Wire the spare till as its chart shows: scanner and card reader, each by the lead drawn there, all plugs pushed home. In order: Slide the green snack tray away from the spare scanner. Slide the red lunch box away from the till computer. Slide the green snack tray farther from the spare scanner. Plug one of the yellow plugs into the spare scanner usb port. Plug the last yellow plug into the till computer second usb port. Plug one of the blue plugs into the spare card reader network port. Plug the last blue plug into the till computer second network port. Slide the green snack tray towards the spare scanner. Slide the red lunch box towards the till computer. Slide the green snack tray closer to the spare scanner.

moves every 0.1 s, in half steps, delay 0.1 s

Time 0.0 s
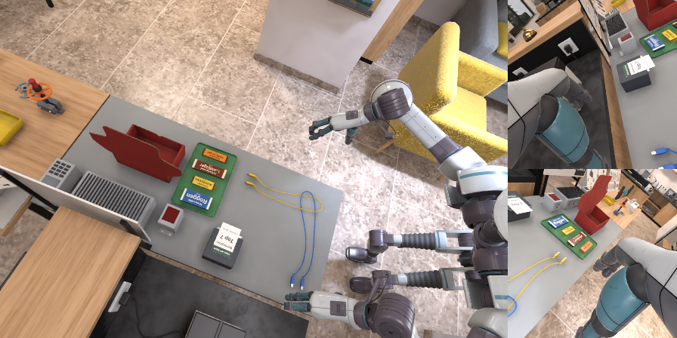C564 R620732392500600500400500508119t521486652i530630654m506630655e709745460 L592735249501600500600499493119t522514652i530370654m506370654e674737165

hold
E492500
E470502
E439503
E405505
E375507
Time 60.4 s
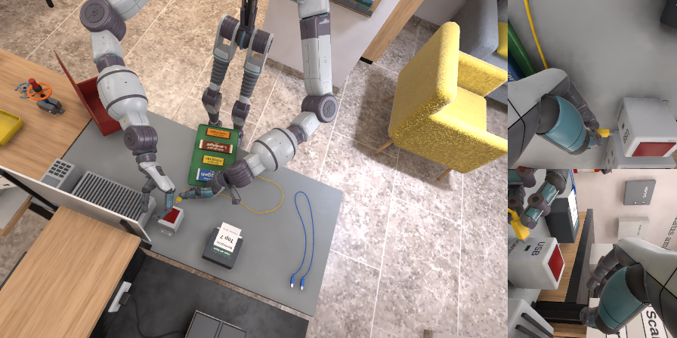C564 R465763321474554420589482458031t521532653i530584654m506583654e408711475 L489789345404514476491403477000t521458654i525434655m508444579e617743434

L502502490517498503500
L500502487520498504500
L500504487519498502500
L497504486516498501500
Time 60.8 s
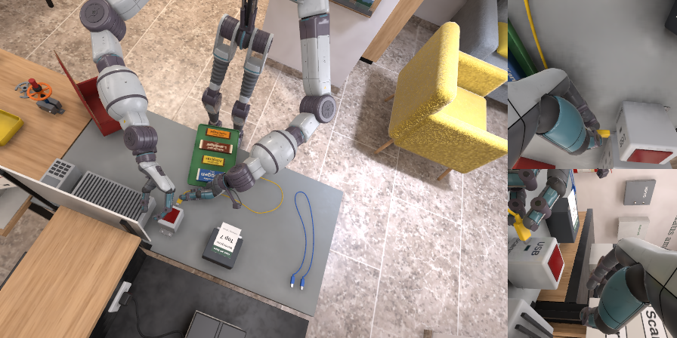C564 R465763321474554420589482458031t521532653i530584654m506583654e408711475 L490789344404515475494406468000t521458655i526435655m508444579e615743433

L498502487512498501500
hold
hold
hold
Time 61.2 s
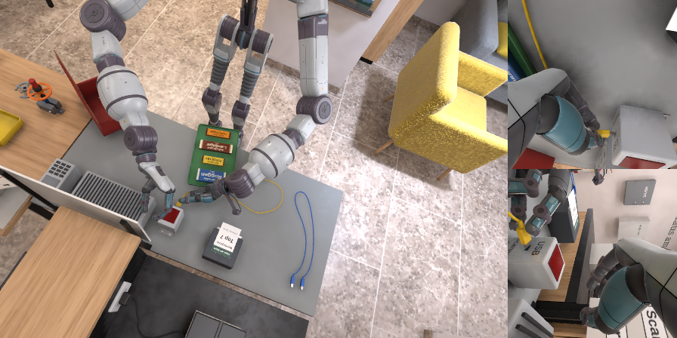C564 R465763321474554420589482458031t521532653i530584654m506583654e408711475 L489790341404516476495409460000t520458655i526435655m508444579e611742431

L500500500502500504500
L499502498504500507500e501502502
L499502498505498511500
L499502498505498511500
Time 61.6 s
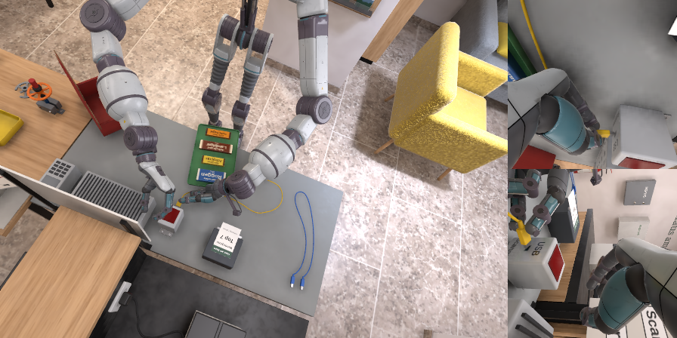C564 R465763321474554420589482458031t521532653i530584654m506583654e408711475 L489790341404513476498409458000t520458655i526435655m508444579e611743431

L500502500505500511500
L498502501504500509500
L496502497
L496500493501500502500
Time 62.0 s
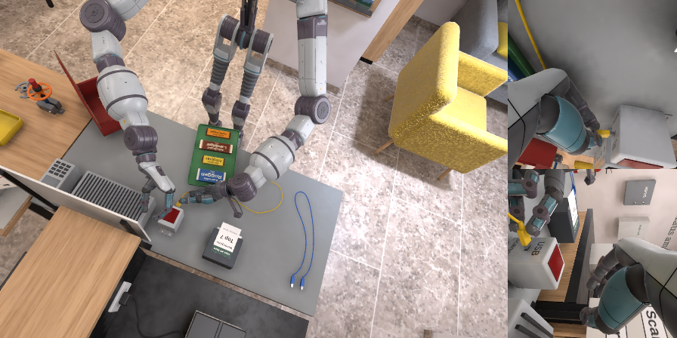C564 R465763321474554420589482458031t521532653i530584654m506583654e408711475 L489790341403508475504411455000t520458655i526435655m508444579e610744433

L496500488
L496502491
L495502494t502483496i501512496
Lt502481495i501514495
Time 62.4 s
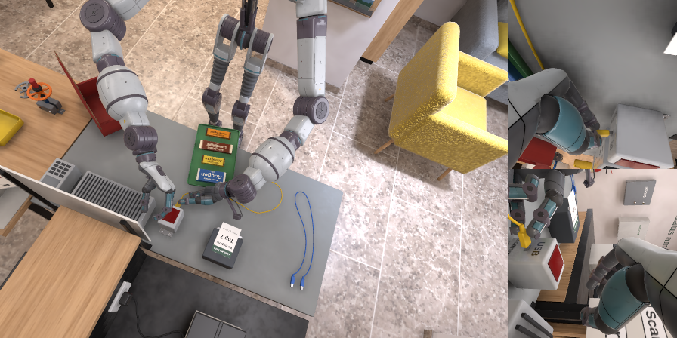C564 R465763322474554420589482458031t521532653i530584654m506583654e408712475 L489790340403507476504411455000t520458655i526435655m508444579e608744432

Lt503480494i502516494
Lt503478494i503518494
Lt504473491i504523491
L494502492501500502500t506461484i507534483m500501501
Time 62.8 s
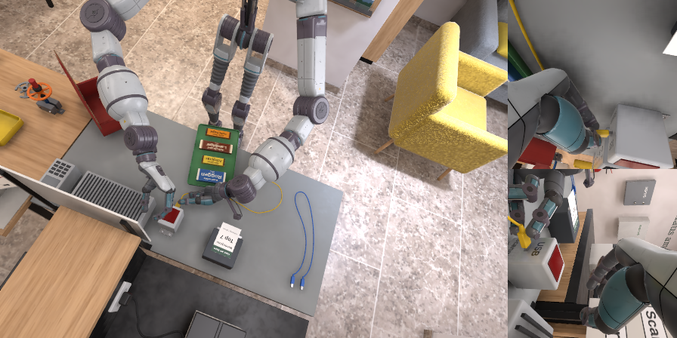C564 R465763322474554420589482458031t521532653i530584654m506583654e408712475 L489790340403507476505411455000t519457655i525435655m508444579e608744432

L492502488t507455479i508541477
L490502485502500504500i508542477
L488500484m500499499
L488500484502498504500
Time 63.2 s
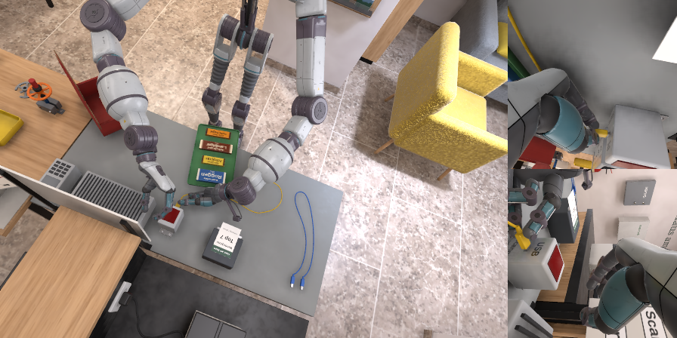C564 R465763322474554420589482458031t521532653i530584654m506583654e408712475 L488791339403506476506412454000t517454653i525433656m508445580e606744432

L488498481
hold
hold
L491496491
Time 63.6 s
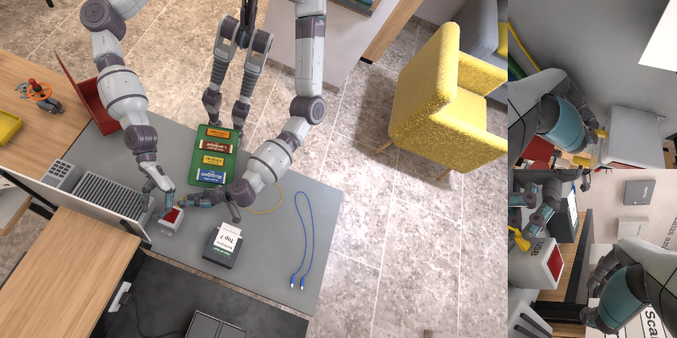C564 R465762322474554420589482458031t521532653i530584654m506583654e408711475 L488791338403506476506412453000t515452653i525433656m508444579e604744431

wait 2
L493498490
L495498489
L496498493
L499500498
L501500502500500500500
L503500505t508468487i506534484
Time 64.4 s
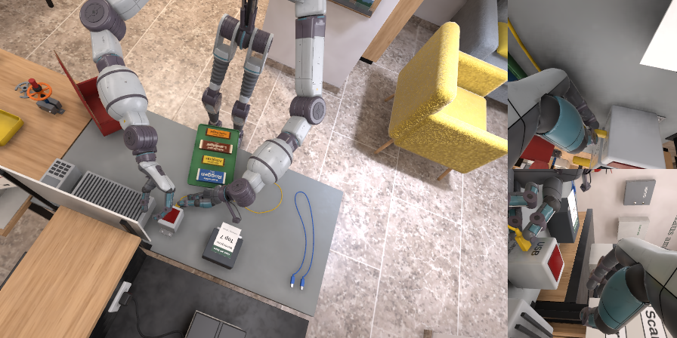C564 R465763322474554420589482458031t521532653i530584654m506583654e408711475 L488791338403506476506412453000t515453653i525433656m508444579e605744431

L503500505t503489497i502512496
L503500505t499500500i500499500
hold
Lt499500499i499499500
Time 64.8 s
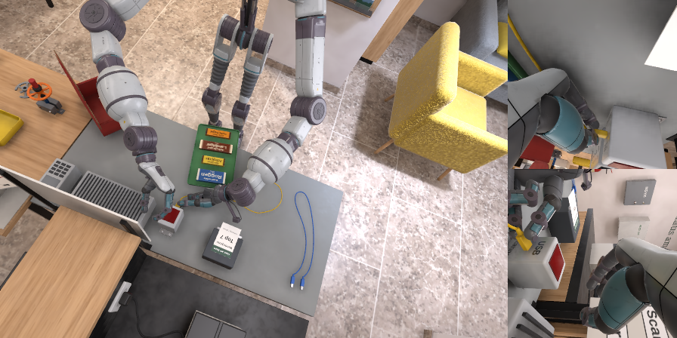C564 R464763321474555420589482458031t521532653i530584654m506583654e408712475 L488791338403506475506412453000t516455654i525432656m508444579e606744432

hold
Lt500502499i499498500
Lt502505500i499493499m500501504
Lt505509500i499490498m500502509
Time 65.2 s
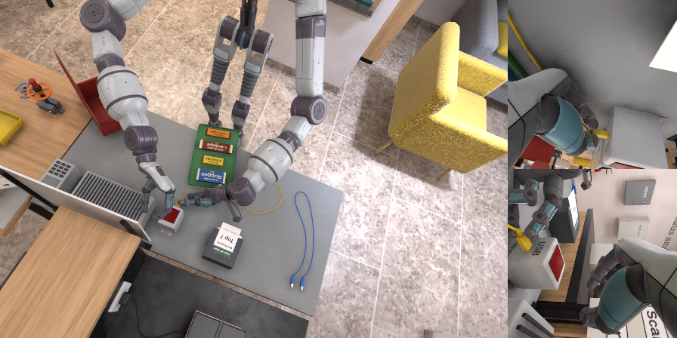C564 R465763321474554420589482458031t521532653i530584654m506583654e408712475 L488791339403506476506412453000t515456653i524430656m508444579e606745432

Lt505509500i498486497
Lt504505500i499489497m500500503
L501506502t502500500i499489499m500500503
hold
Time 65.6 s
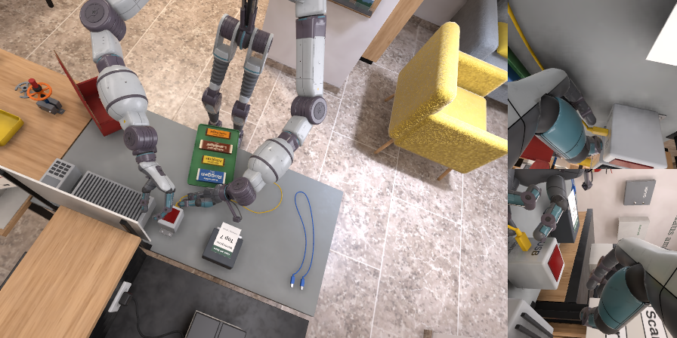C564 R465763322474554420589482458031t521532653i530584654m506583654e408711475 L488790338403506476506412453011t520465653i524422652m508446587e606744431

Li498490502m500500503
Li498489502m500500503
Li498489503
Lm500500503
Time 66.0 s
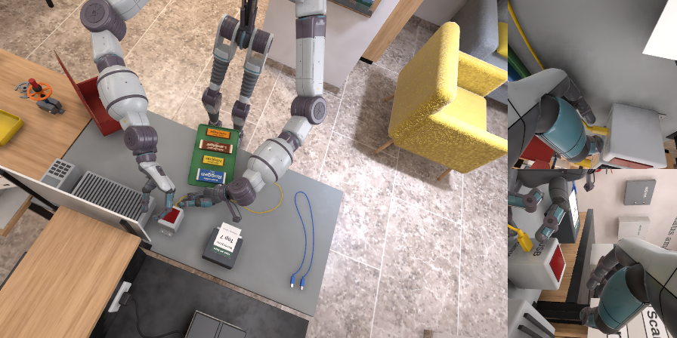C564 R465763322474555420589482458031t521532653i530584654m506583654e408712475 L488790338403507476505412453011t521464653i523420653m509446591e606744431

hold
Li499493501
Li499494501
hold
Li499495501
hold
Li499496500
Li499497500
hold
